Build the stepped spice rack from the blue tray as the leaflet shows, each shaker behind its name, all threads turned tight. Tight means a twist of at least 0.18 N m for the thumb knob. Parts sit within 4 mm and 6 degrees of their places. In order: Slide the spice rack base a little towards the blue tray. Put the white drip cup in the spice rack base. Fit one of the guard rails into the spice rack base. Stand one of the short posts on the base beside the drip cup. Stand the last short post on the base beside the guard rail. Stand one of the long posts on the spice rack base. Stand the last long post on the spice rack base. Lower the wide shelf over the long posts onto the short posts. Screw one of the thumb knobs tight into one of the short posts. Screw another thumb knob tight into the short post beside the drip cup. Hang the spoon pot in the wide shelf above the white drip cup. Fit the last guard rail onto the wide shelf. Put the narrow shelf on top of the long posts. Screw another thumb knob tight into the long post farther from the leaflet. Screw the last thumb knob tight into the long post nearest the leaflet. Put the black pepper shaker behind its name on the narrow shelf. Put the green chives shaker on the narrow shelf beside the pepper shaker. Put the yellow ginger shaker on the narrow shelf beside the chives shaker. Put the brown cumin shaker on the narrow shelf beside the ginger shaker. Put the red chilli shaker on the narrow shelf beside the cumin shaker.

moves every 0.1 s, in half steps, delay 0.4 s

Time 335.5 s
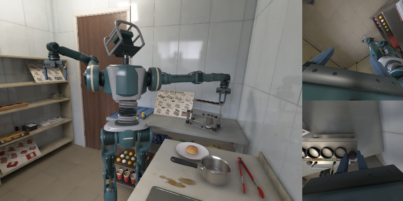C513 R657567563500600502577501437025e588513531 L335523510499600500597500525110e377489568

R500500500500610500500e500492502
R500500500500610500500
R500500500500612500500
R500500500500612500500
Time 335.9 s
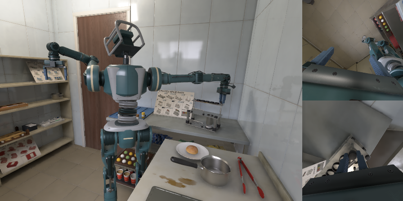C513 R657567563500600502506502400025e588513531 L335523510499600500597500525110e377489568

R500500500500610500500
R500500500500610500500
R500500500500610500500
R500500500500610500500
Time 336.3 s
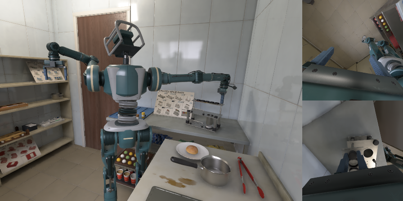C513 R657567563500600502431501428025e588512531 L335523510499600500597500525110e377489568

R500500500500610500500
R500500500500612500500
R500500500500604500500
R500500500500564500500
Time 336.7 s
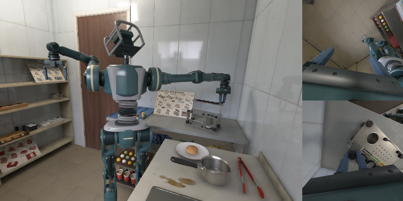C513 R657567563500600502400500501025e588512531 L335523510499600500597500525110e377489568

R500500500500524500500
hold
hold
R500500500500454500510
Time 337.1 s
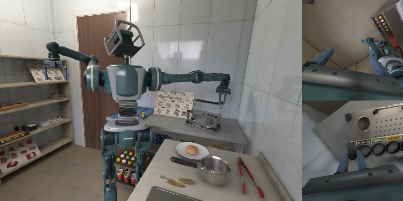C513 R657567563500600502429498570025e588512531 L335523510499600500597500525110e377489568

R500500500500408500506
R500500500500390500500
R500500500500390500500
R500500500500390500500
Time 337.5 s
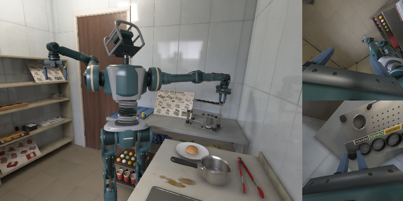C513 R657567563500600502429499571025e588512531 L335523510499600500597500525110e377489568

R500500500500390500500
R500500500500390500500
R500500500500390500500
R500500500500388500500
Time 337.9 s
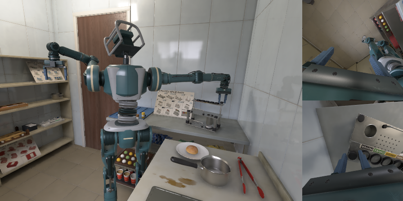C513 R657567563500600502400500498031e588513531 L335523510499600500597500525110e377489568

R500500500500388502500
R500500500500390502500e497494508
R500500500500390500500
R500500498500390500500
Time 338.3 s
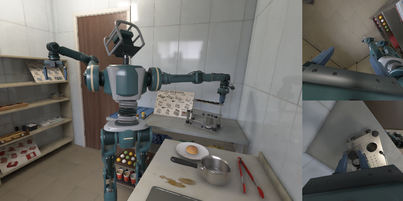C513 R657567563500600502433501425031e588513531 L335523510499600500597500525110e377489568

R500500500500390500500
R500500502500390500500
R500500500500388500500
R500500500500388500500
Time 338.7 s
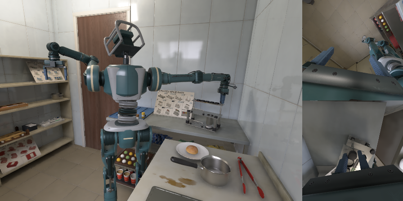C513 R657567563500600501520502402031e588513531 L335523510500600500597500525110e377489568

R500500500500390500500
R500500500500390500500
R500500500500390500500
R500500500500390500500
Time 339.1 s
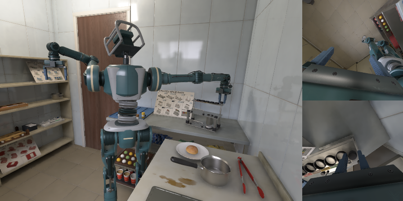C513 R657567563500600502580501440031e588513531 L335523510499600500597500525110e377489568

R500500500500390500500
R500500500500390500500
R500500500500388500500
R500500500500388500500
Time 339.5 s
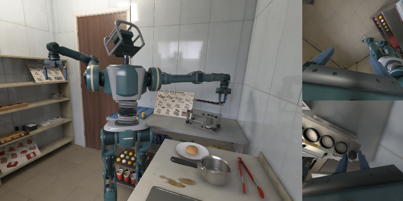C513 R657567563500600502599500517031e588514531 L335523510499600500597500525110e377489568

R500500500500390500500
R500500500500390500500
R500500500500398500500
R500500500500436500500
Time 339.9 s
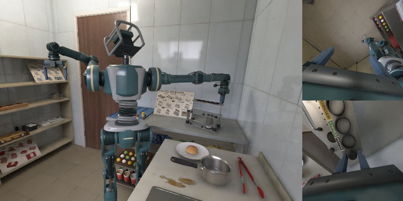C513 R657567563500600502554499584031e588514531 L335523510499600500597500525110e377489568

R500500500500476500500
hold
hold
R502500500500544500469
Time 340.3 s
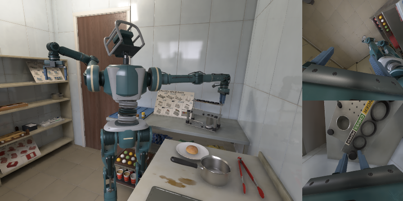C513 R657567563500600502482498598031e588514531 L335523510499600500597500525110e377489568

R502500500500588500500
R500500500500606500500
R498500500500606500500
R500500500500606500500
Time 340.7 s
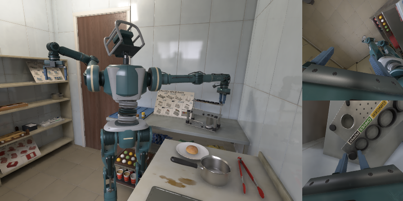C513 R657567563500600502481498598031e588514531 L335523510499600500597500525110e377489568

R500500500500606500500e501490504
R500500502500608500500
R500500500500608500500
R500500500500606500500
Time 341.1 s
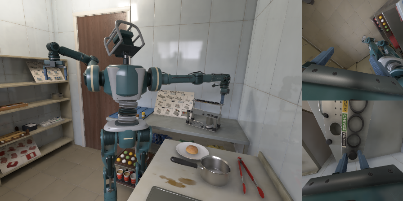C513 R657567563500600502555499584030e588514531 L335523510499600500597500525110e377489568

R500500500500606500500
R500500500500606500500
R500500500500606500500
R500500500500608500500
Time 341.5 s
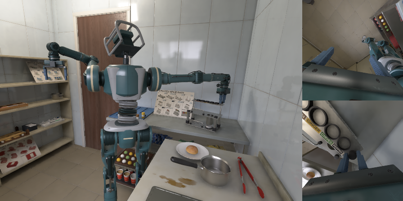C513 R657567563500600502598500519025e588513531 L335523510499600500597500525110e377489568

R500500500500608500500
R500500500500606500500
R500500500500606500500
R500500500500606500500
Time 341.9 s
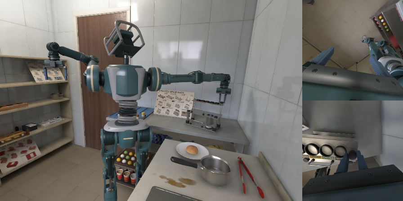C513 R657567563500600502583501444025e588513531 L335523510499600500597500525110e377489568

R502500500500606500500
R502500500500608500500
R500500500500608500500
R500500500500606500500
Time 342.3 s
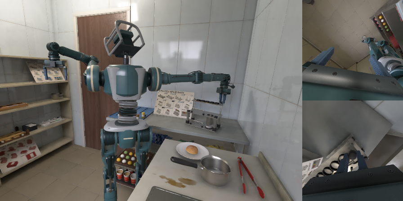C513 R656567563500600502518502402025e588513531 L335523510499600500597500525110e377489568

R500500498500606500500
R500500498500608500500
R500500498500608500500
R502500500500610500500
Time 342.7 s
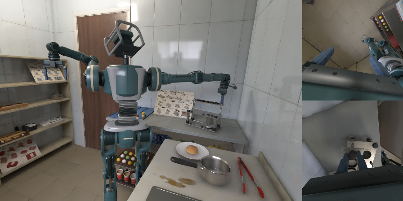C513 R656567563500600502443501418025e588513532 L335523510500600500597500525110e377489568

R500500500500606500500e502492502
R500500500498588500500
R500500500498566500500
R502500502500542500500
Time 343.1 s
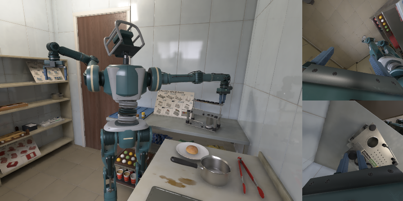C513 R657567563500600502402500482026e588513531 L335523510499600500597500525110e377489568

R502500500500524500500
hold
hold
R502500500500504498510
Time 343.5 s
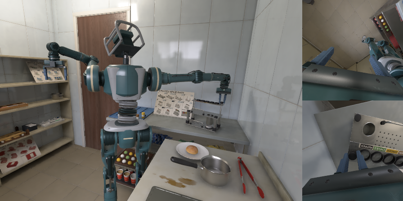C513 R656567563499600501407499537025e588512532 L335523510499600500597500525110e377489568

R502500500500504498506
R500500500500502500500
hold
R500500502500492500500
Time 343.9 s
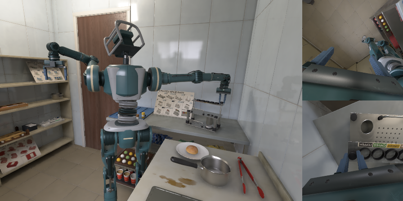C513 R656567563499600501410499543025e588512531 L335523510500600500597500525110e377489568

R500500500500456500500
R500500500500418500500
R500500500500398500500
R500500500500394500500
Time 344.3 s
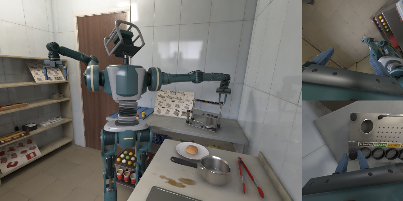C513 R657567563500600502410499543031e588512531 L335523510499600500597500525110e377489568

R500500500500392502500
R500500500500400502500
R500502502500438500500
R500500500500478500500
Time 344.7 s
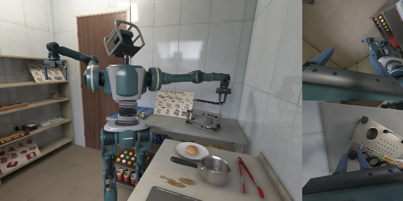C513 R657567563500600502401500484031e588512531 L335523510499600500597500525110e377489568

R500500498500496500500
hold
hold
R500490500500500500504
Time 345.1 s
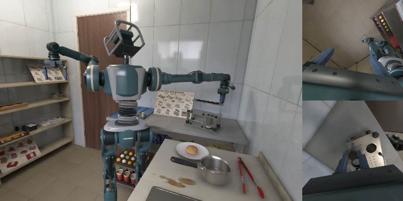C513 R657567563500600502426501433031e588513532 L335523510499600500597501525110e377489568

R498480502
R489472505500498500500
R477466509500492500500
R455472516500482500500
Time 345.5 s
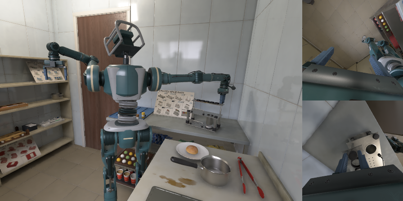C513 R657567563500600502426501433031e588513532 L335523510499600500597501525110e377489568

R434484525500472500500e494476437
R421498532500468500500e492480440
R415506535502466502500
R413512535502466502500
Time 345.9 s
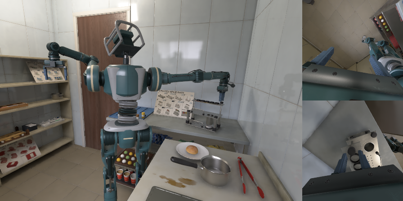C513 R653561564500600501429501429035e588509525 L335523510499600500597501525110e377489568

R415512535500466502500
R415512535500466502500
R413512535502464502500
R413514535500464502500
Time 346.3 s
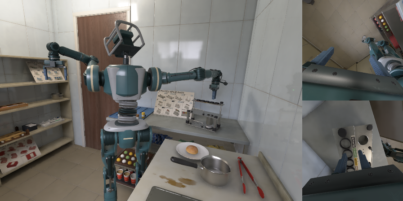C513 R636560571500600502448502415035e586506513 L335523510499600500597501525110e377489568

R415518535500466500500
R415524535500466500500
R415528535500466502500
R415530535502466502500
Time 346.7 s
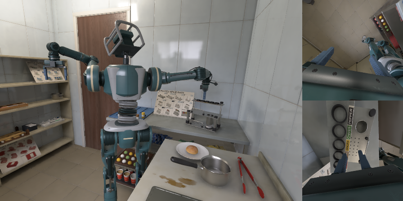C513 R617563579500600502472501404035e585505510 L335523510499600500597501525110e377489568

R415534535502466502500
R415536535500466500500
R415536535500466500500e508518542
R415536533500466502500
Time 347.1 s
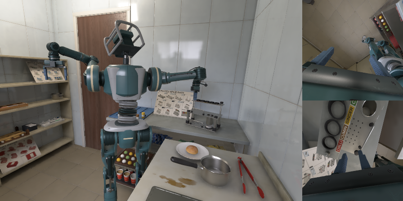C513 R599568586500600501497501400035e586506512 L335523510499600500597501525110e377489568

R415534535500464502500
R415536535500464500500
R415536535500466500500
R415536533500466500500
